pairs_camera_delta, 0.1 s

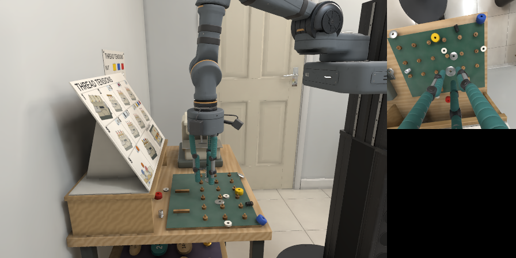R 36 139 728, 2 97 25, 57 20 -80, 32. Base. Camera 413, -2 -96 -26

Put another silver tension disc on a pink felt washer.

position x=-2 y=-41 z=+35 rotation rx=+0.2 ry=+0.2 rz=-0.4 grip=-8
